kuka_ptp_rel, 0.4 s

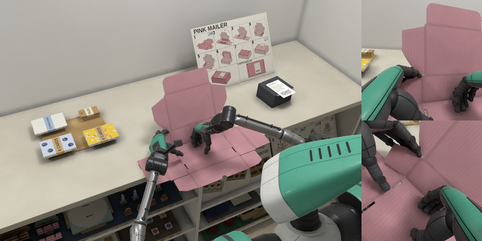R joints 102 20 -70 78 61 -77 42, 668 11 820, -11 7 -99, 96 27 -9, 40, tips 15 19 125, 22 75 126, 4 72 125, -13 77 122, -27 77 109. L joints 70 47 -43 101 54 -41 62, 702 116 852, 29 -70 -66, -95 -15 -26, 91, tips 15 4 125, 22 -105 124, 4 -98 125, -12 -99 122, -28 -98 106. Torso joints 86. Base. Camera -242 546 1890, 67 -33 -66, -42 -91 2

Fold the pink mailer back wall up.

R: PTP_REL {A1 0.04, A2 -0.05, A3 -0.03, A4 0.06, A5 -0.05, A6 -0.06, A7 0.10}
R: GRIP(56.2)
R: SET_middle({middle_x 0.3, middle_y 1.3, middle_z 0.2})
R: SET_ring({ring_x 0.0, ring_y -3.0, ring_z -1.6})
L: PTP_REL {A1 4.64, A2 -0.79, A3 0.85, A4 -8.15, A5 17.61, A6 -5.75, A7 -14.68}
L: GRIP(69.8)
L: SET_middle({middle_x 0.0, middle_y -1.2, middle_z 0.0})
SET_base({forward 0.1, left -0.2, turn_left -0.05})
